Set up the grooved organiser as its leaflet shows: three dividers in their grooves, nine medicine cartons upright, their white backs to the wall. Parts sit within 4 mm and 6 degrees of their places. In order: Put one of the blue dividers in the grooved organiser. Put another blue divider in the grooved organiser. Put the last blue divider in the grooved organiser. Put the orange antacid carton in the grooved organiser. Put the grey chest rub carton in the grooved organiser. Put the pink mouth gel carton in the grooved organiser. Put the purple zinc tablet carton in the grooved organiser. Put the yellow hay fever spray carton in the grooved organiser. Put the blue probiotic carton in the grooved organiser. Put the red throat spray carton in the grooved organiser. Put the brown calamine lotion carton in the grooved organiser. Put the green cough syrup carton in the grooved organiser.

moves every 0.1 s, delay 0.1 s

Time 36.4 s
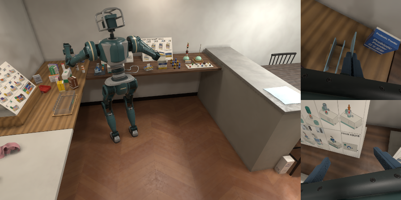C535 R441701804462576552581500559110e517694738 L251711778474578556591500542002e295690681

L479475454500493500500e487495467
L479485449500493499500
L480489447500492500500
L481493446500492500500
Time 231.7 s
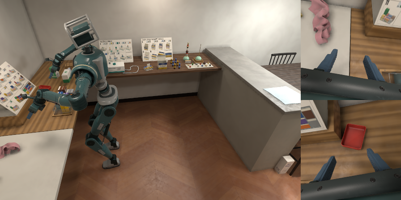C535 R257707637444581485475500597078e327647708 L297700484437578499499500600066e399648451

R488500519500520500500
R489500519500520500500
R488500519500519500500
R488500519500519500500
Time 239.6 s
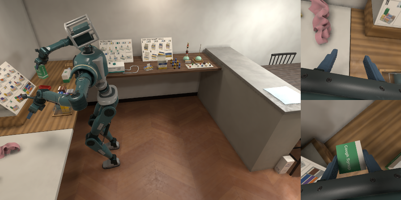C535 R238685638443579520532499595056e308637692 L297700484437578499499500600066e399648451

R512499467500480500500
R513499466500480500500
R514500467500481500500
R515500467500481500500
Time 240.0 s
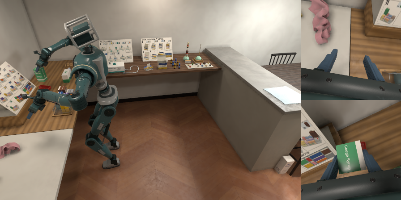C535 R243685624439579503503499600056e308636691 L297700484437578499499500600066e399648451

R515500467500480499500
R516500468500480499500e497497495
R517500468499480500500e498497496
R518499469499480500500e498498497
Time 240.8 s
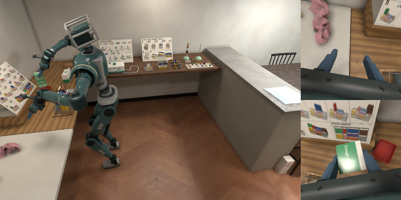C535 R258685597448580469448499586056e305635687 L297700484437578499499500600066e399648451

R522500469500480500500
R523500469499480500500e494497490
R524500470499480500500
R525500471500481500500
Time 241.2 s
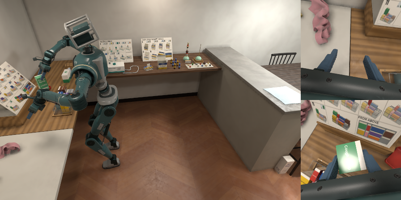C535 R267686583460580455426500567056e302635683 L297700484437578499499500600066e399648451

R526500470500481500500
R526500470500480500500
R527499470499480500500
R529500471500481500500
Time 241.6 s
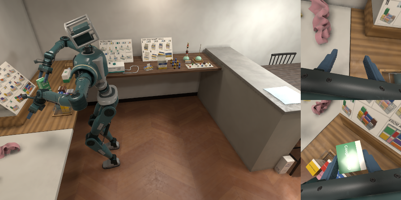C535 R278685571474580445410500543056e298635676 L297700484437578499499500600066e399648451

R531500471500481500500e491497478
R532500470500480500500
R533500469499480500500
R535500469499480499500
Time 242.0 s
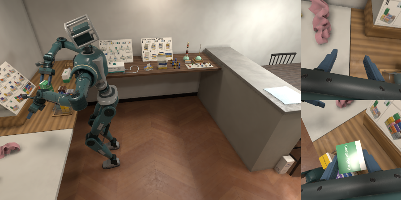C535 R291686558490580440401500515056e294635667 L297700484437578499499500600066e399648451

R536500470500481499500
R534499472500483500500
R527500479500487500500
R518500486499491500500
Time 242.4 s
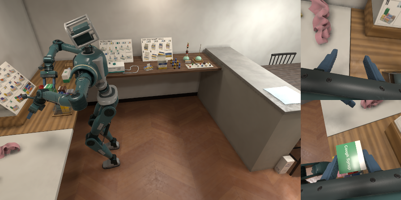C535 R305686546507580440401500489056e290636654 L297700484437578499499500600066e399648451

R509500494
R503499498500499500500
R501499500
hold
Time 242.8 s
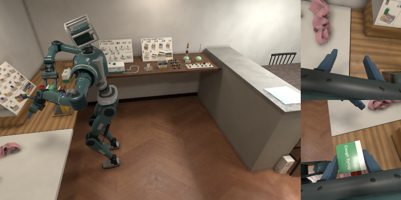C535 R308686543510579440401500483056e289637650 L297700484437578499499500600066e399648451

hold
R499501501
R498502500
R499505500
R499509500501499500500
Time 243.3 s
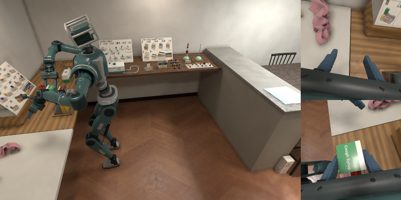C535 R308686543510579440401500484056e289637650 L297700484437578499499500600066e399648451

R500516500
R500522500500500500500
R501525500e499508497
R502525501e499508497
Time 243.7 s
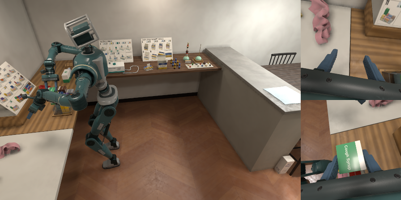C535 R308693543511580441401501483056e288641649 L297700484437578499499500600066e399648451

R502521501
R502518501
R501514500
R500510500
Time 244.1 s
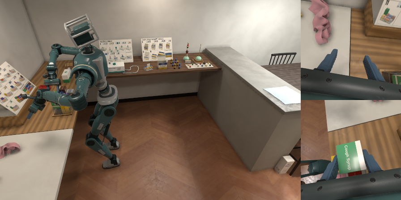C535 R309702543511580441401500483056e288644648 L297700484437578499499500600066e399647451

R499507500
R500505500
hold
hold
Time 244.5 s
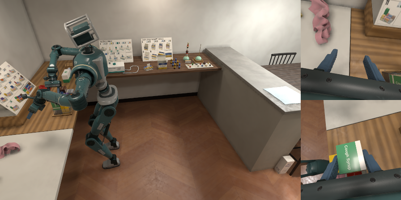C535 R309706543511580441401501483056e288647648 L297700484437578499499500600066e399647451

hold
R500506500
R500513501500499500500
R500519501
R499521500
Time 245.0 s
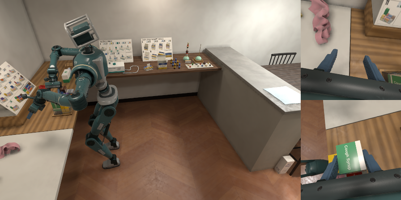C535 R309708543511580441402501482056e288648648 L297700484437578499499500600066e399647451

R499519500
R499515500
R500510500
R500506500
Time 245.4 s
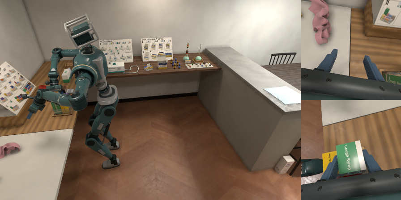C535 R309716543511580441402501482056e288653647 L297700484437578499499500600066e399647451

hold
hold
R500501500500500500540
R500500500500500500540
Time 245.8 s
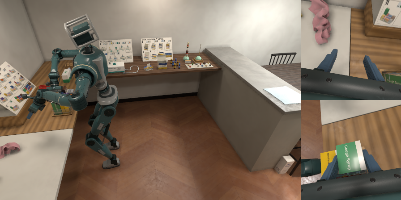C535 R309718543511580441402501482056e288654647 L297700484437578499499500600066e399647451

R500500500501500501540
R500500500501500501540
R500500500500500500533
hold
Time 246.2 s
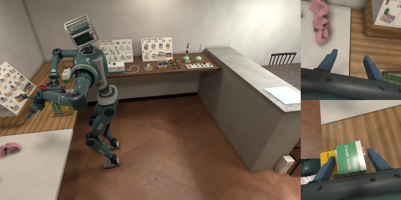C535 R309718543511580441402500482086e288654647 L297700484437578499499500600066e399647451

hold
hold
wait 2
R500499500
R500497500
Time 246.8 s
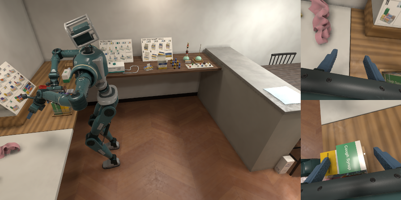C535 R308718543511580441402500482110e288654647 L297700484437578499499500600066e399647451

R500492500e500493499
R500484500e499487501
R500475501e500483503 Le501500500
R499465506500502500500e502477508
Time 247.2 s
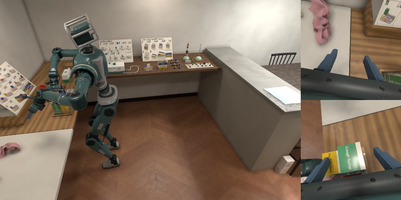C535 R308714543511580441402500482110e288651647 L297700484437578499499500600066e399647451

R497457512500504500500e503475518
R493456523500506500500e507474528
R488462534500508500500
R485474544500509500500
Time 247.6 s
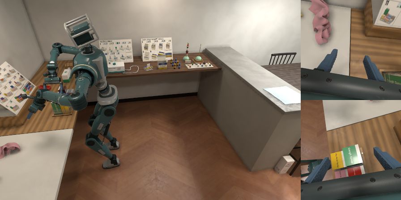C535 R307698549507580440401500488110e289641654 L297700484437577499499500600066e399647451

R482484550500509500500
R481493553500509500500
R481498554500509500500e529505555
R482501552500509500500e533505552
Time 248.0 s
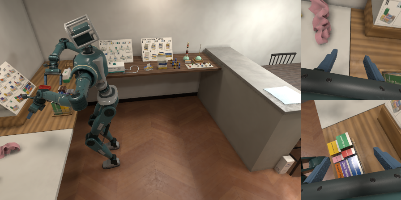C535 R300690569499580440400500501110e297639677 L297700484437578499499500600066e399648451

R483501548500508500500
R487501537500505500500
R491501524
R496501511501501500500
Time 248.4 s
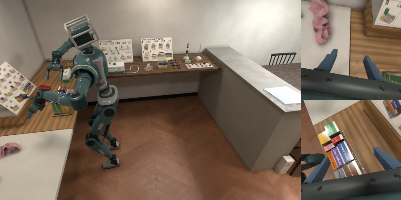C535 R294689588492579439401500512110e311642696 L297700484437578499499500600066e399648451

R498501503
hold
hold
hold
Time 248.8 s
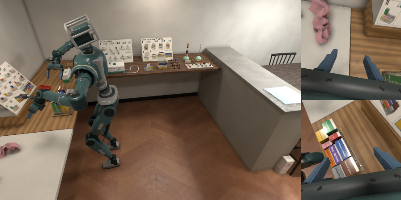C535 R292690591492579440401500513110e313642698 L297700484437578499499500600066e399648451

hold
hold
hold
hold
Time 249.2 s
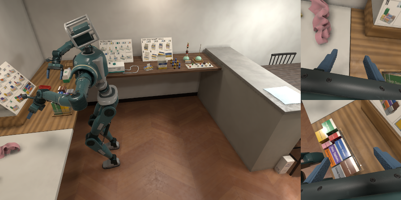C535 R292690591492580440401500513110e313642698 L297700484437578499499500600066e399648451

hold
hold
hold
hold
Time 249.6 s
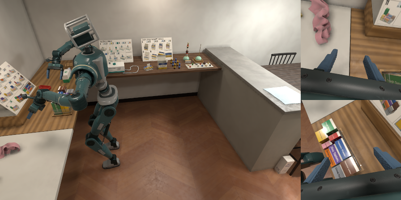C535 R292690591492580440401500513110e313642698 L297700484437578499499500600066e399648451

done
